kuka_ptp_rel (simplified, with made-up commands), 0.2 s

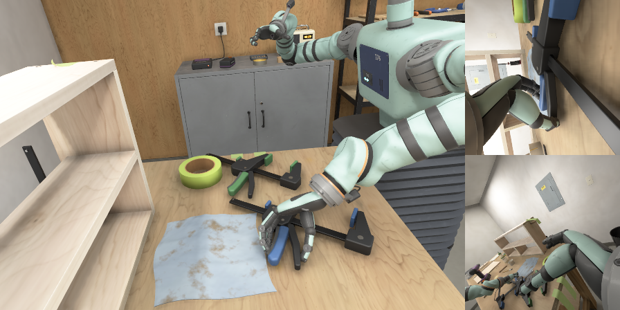R joints 55 63 -16 136 -121 50 -87, 416 -47 300, -13 97 -19, 99 14 1, 81, tips 13 -10 103, 18 89 104, 3 90 105. L joints 70 109 -91 119 26 -38 54, 478 512 16, 29 61 -74, -90 43 0, 50, tips 12 -7 104, 18 -70 105, 4 -70 106. Torso joints 202. Camera 549 881 422, 2 -88 -48, -100 3 -8

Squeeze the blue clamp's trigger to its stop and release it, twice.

L: PTP_REL {A1 0.13, A2 -0.46, A3 0.16, A4 -0.31, A5 0.51, A6 -0.26, A7 -0.29}
L: GRIP(23.6)
L: SET_thumb({thumb_x 2.4, thumb_y -27.9, thumb_z -3.8})
L: SET_index({index_x 0.1, index_y 4.4, index_z -0.7})
L: SET_middle({middle_x 0.0, middle_y -2.7, middle_z -0.7})
